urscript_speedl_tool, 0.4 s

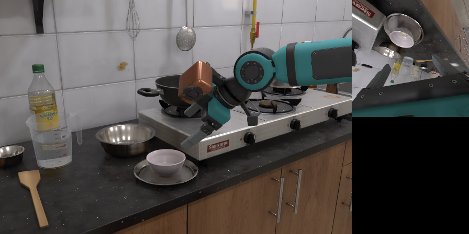R 30 278 784, -63 70 34, -9 37 -92, 110. Camera 1300, 0 31 95, 100 0 0

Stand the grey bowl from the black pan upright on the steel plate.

halt
